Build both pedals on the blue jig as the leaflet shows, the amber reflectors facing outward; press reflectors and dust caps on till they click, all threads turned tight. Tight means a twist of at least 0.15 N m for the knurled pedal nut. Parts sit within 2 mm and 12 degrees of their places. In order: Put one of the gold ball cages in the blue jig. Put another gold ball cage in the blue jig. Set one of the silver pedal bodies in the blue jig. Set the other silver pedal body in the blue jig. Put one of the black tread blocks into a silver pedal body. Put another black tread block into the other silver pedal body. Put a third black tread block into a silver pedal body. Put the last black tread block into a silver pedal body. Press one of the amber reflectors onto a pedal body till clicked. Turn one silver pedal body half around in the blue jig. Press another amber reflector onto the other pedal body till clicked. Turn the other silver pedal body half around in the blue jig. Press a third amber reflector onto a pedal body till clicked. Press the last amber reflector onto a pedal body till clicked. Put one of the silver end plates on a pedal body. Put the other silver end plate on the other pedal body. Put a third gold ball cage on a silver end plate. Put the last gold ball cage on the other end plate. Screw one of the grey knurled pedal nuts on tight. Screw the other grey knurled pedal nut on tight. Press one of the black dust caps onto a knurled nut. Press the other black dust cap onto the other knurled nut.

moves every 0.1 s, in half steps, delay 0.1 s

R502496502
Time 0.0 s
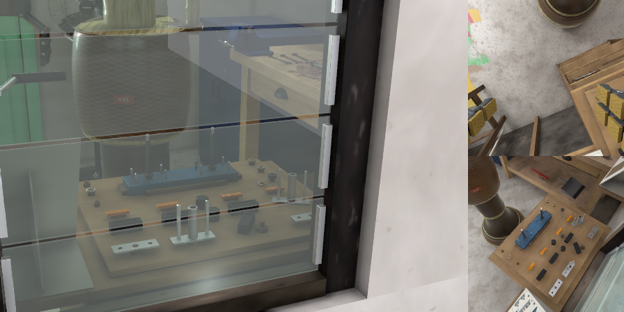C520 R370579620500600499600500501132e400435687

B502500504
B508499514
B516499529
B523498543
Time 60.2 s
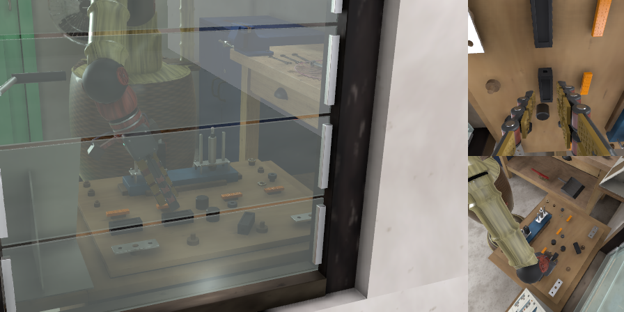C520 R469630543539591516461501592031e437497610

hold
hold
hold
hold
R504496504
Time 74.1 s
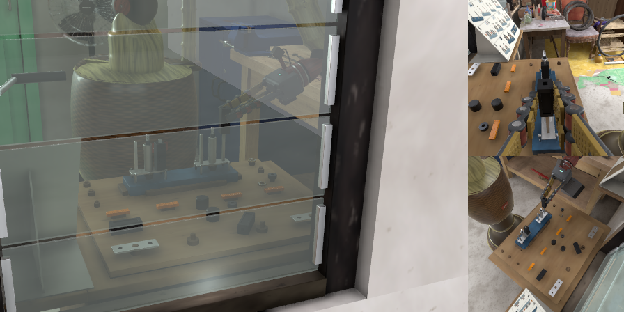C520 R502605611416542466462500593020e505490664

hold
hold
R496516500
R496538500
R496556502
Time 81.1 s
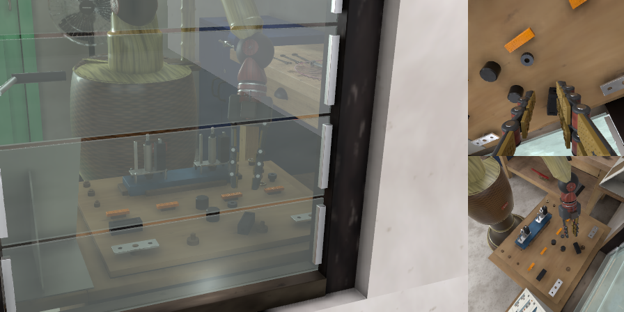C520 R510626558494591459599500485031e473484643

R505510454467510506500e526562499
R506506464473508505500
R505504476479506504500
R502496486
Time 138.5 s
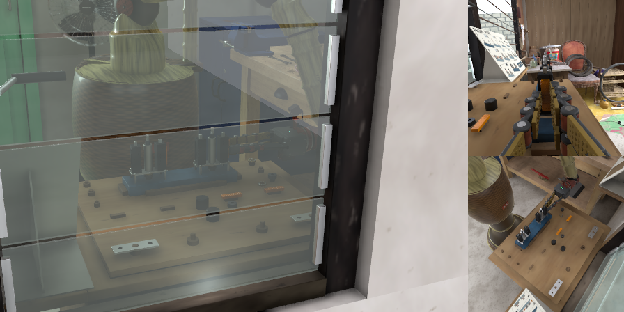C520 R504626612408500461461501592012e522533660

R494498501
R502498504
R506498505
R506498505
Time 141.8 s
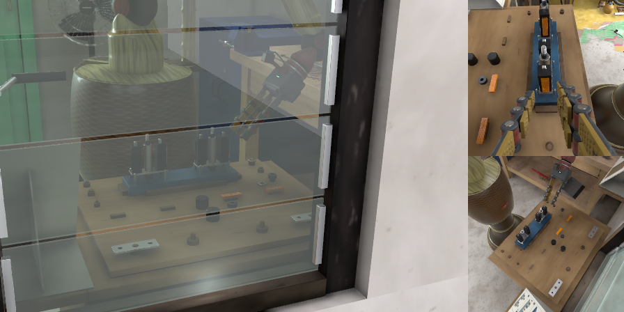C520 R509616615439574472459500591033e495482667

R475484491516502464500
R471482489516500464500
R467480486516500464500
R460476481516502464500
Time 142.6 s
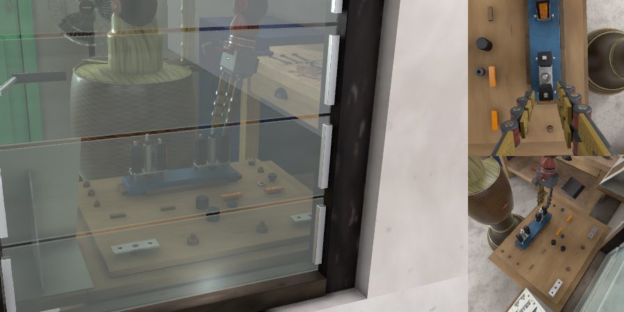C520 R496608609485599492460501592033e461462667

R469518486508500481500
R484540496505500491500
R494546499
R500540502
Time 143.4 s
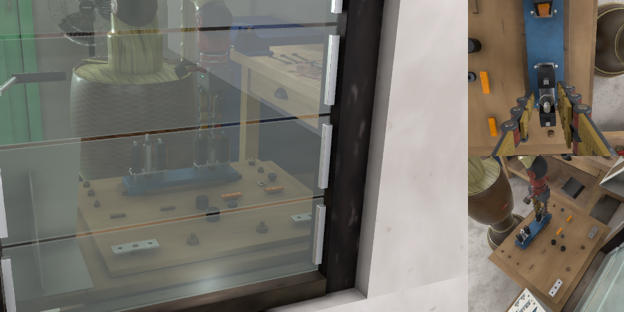C520 R490618605501600499461501592033e457465659

hold
R498496500500500500467
hold
hold
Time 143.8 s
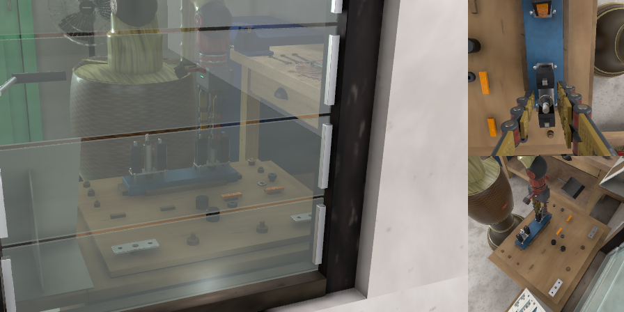C520 R490618606501600499461501592033e457465659

hold
hold
hold
hold
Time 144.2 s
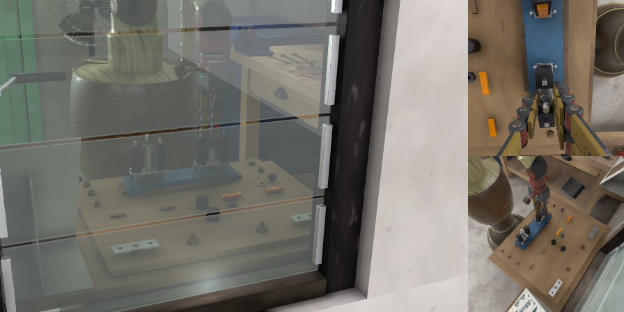C520 R490618606500600499461501592019e457465659

hold
hold
hold
hold
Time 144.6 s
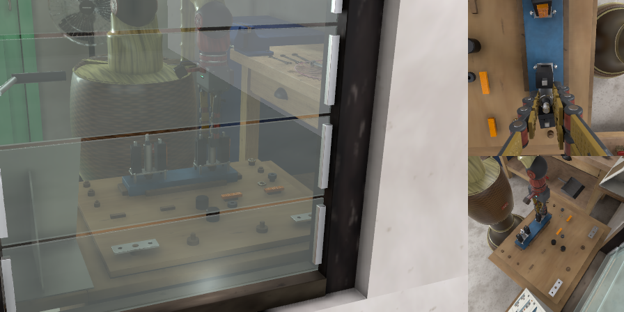C520 R490618606500600499461501592018e457465659

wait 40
R498490502
R498484502
R498480502
R498482502
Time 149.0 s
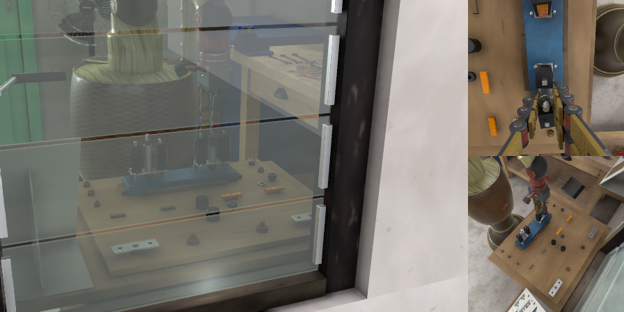C520 R490617606501600499461501592018e456464660

R498486500
R498490500500508500500
R498494500500544500500
R498494500500584500500
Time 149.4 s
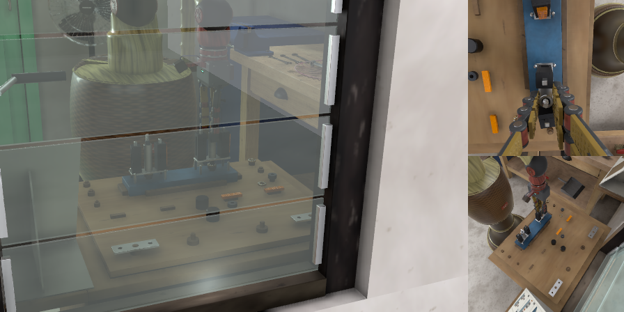C520 R490615606500600499462501593018e456463661

R498496500500606500500
R498496502498610498500
R498496502498610498500
R498496502500610500500
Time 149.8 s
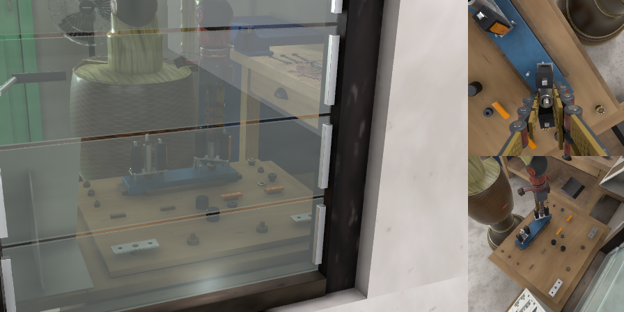C520 R490615606500600499527501596018e456463661

R498496500502612500500
R498496500500612500500
R496496500500612498500
R496496502500610498500
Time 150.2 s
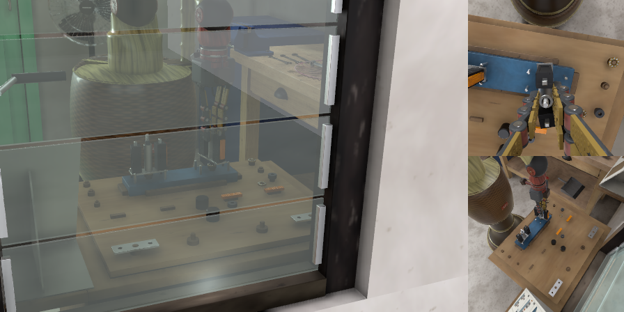C520 R490615606500600499587500549018e456463661

R498496502500610498500
R498496502500612500500
R498496500500612500500
R498496500500612500500
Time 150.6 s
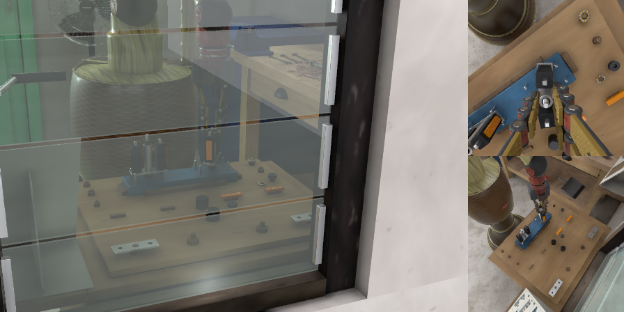C520 R490615606501600499596499473018e456463661

R498496502500610500500
R498496502500604500500
R498496502500568500500
R498498500
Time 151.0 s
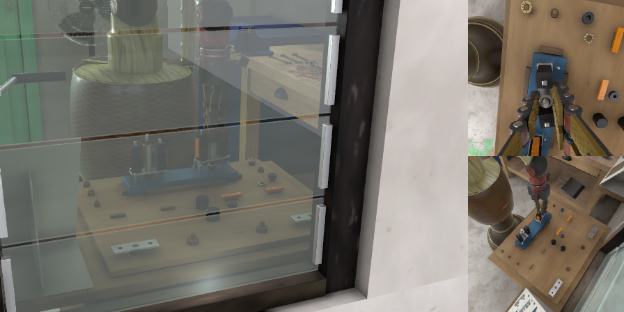C520 R490615606500600499550499413018e456463661

R498504500500504500500
R496510500
R496514500
R498512500500500500513
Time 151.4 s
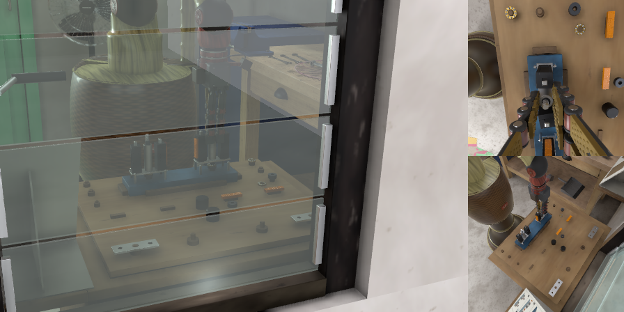C520 R490616606500600500539500408018e456464660

hold
hold
hold
hold
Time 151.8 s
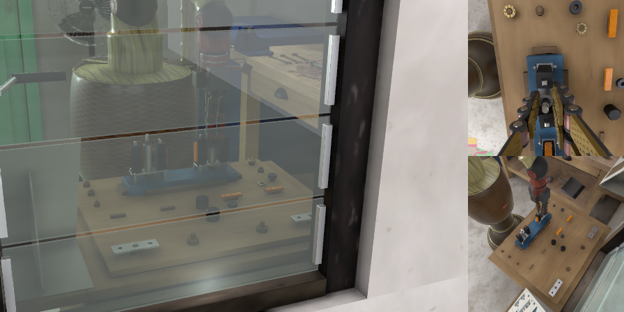C520 R490618606500600500539500408018e457465659

hold
hold
hold
hold
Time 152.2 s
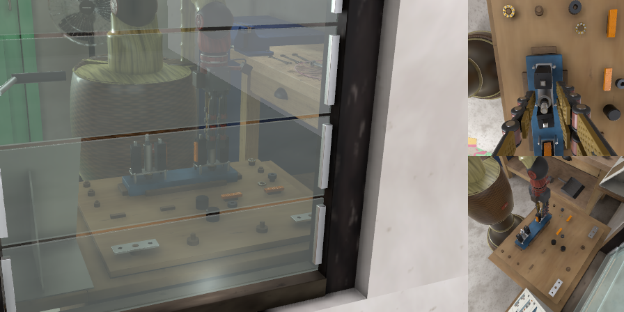C520 R490618605500600500539500408031e457465659

hold
R496476502
R496452502
R498424500
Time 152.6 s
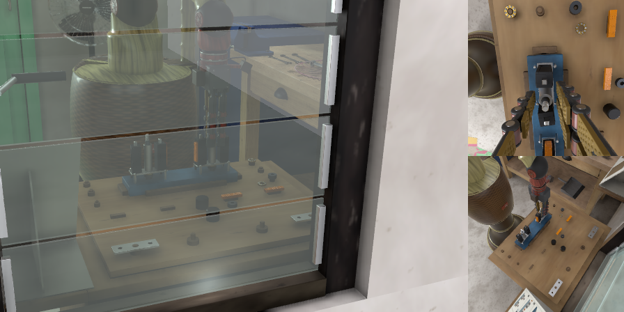C520 R490615605500600500539500408031e457464659

R502418500500500500493
R526442487
R551484474
R569530463
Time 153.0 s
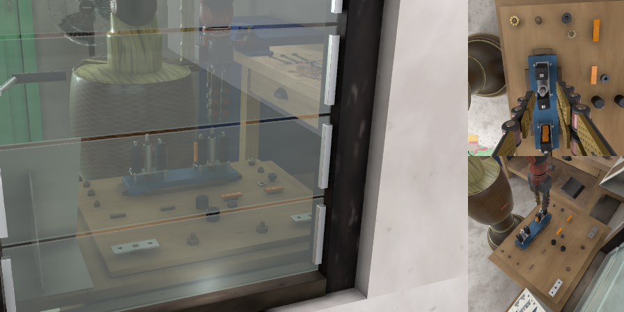C520 R493602604500600499539499408031e453458667

R573558460
R573570462
R570568464
R570568464
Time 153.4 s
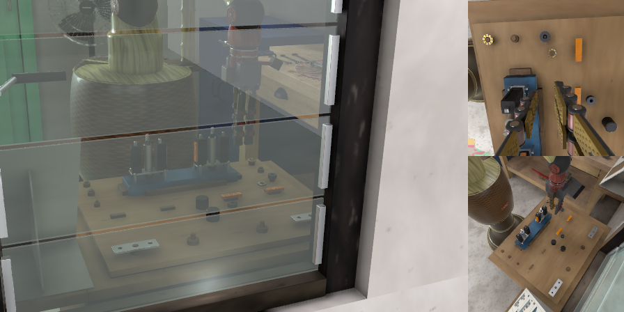C520 R509614596499600500539501408024e465467655

R568568465
R562562469
R551550472
R536534480
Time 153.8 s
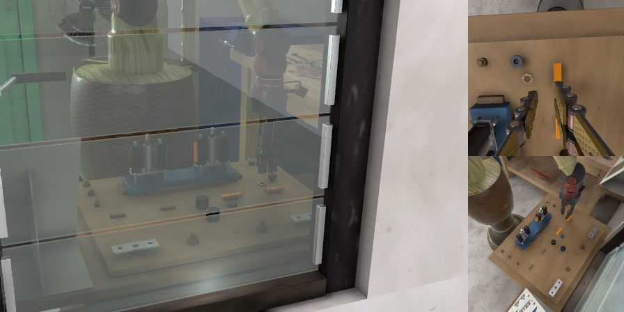C520 R523628588499600500539501408024e477480645

R523522489
hold
hold
hold
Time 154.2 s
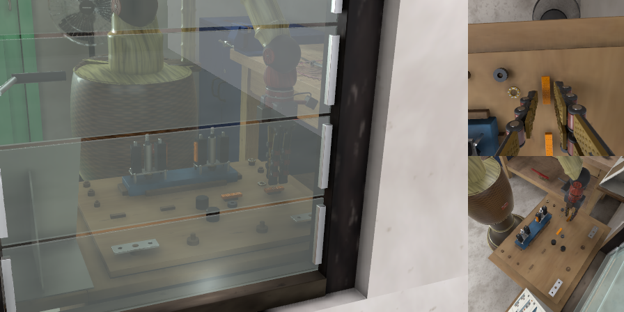C520 R527632586500600500539500408024e481486641

R498498500
R498500500
R500512500
R500524502
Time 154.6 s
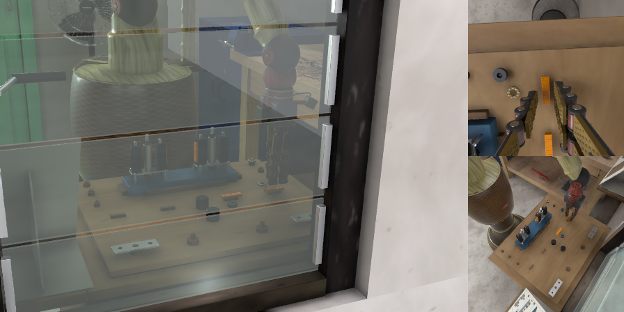C520 R527633586500600500539500408024e481486641

R498526502
R498518502
R498506500498498498500
hold
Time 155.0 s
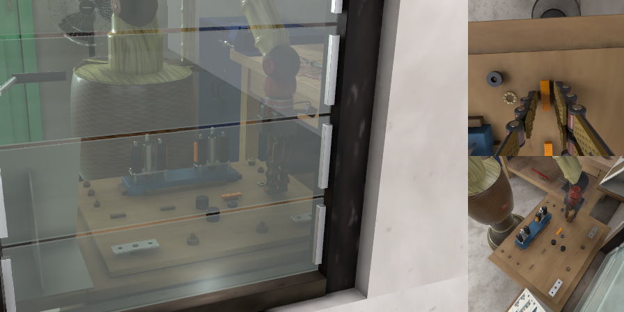C520 R527638586500600500539500408024e483489640

hold
R496496502500500500476
hold
hold
hold
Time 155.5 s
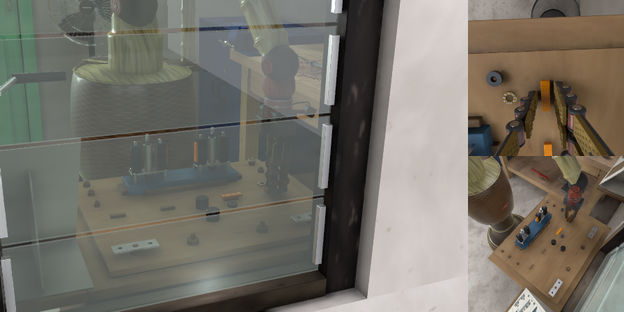C520 R527638586501600499540499408024e483489640

hold
hold
hold
hold
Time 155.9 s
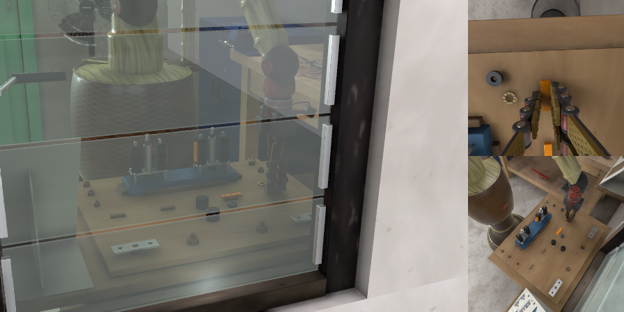C520 R527638586501600499540499408013e483489640

hold
hold
hold
hold
R492474499
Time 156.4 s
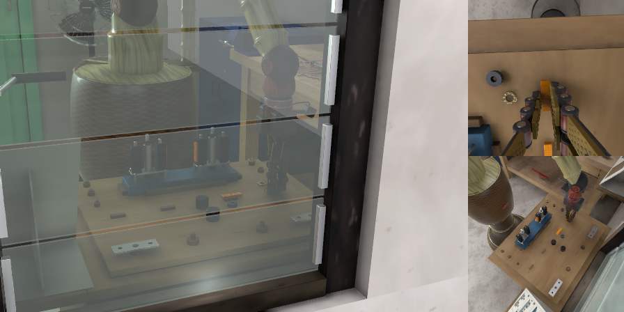C520 R527638586501600499540499408012e483489640

R482452498502500496500
R449450492505500491500
R411470488508500485500
R389486484508500481500
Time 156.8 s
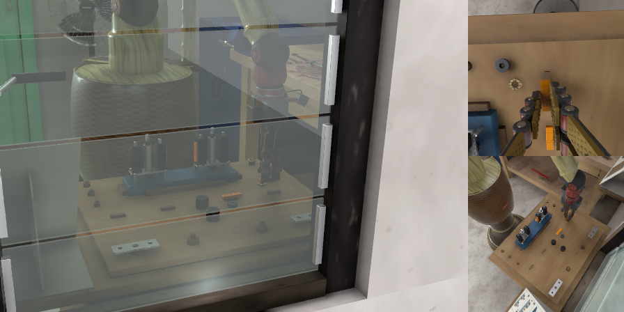C520 R521631585504600501540499408012e478484641

R387490481508502479500
R389494484510500481500
R391494484510500481500
R389496486510500481500
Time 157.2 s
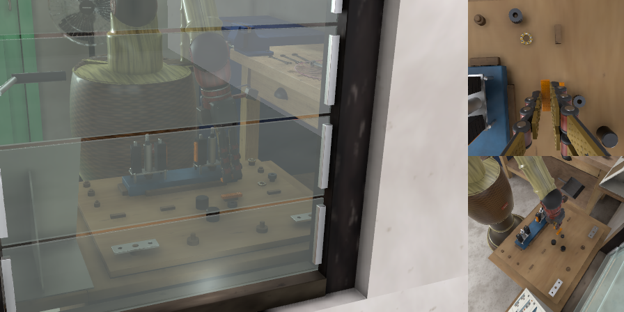C520 R498629581519598507540499408012e460480638

R389494484508500481500
R387494483508500483500
R389494484508500481500
R389494484510498479500
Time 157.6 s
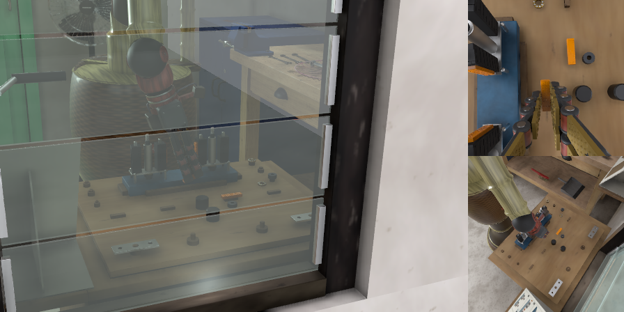C520 R475629578533594512539499408012e444481633

R393496486511498477500
R403494485513500473500
R419496491516500468500
R436494493516500466500
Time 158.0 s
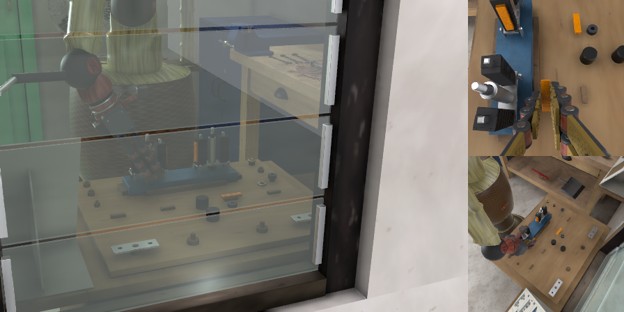C520 R454628575549585520539499408012e427486627

R450496494516500466500
R462494496516500466500
R470494499516500464500
R476494497516500464500
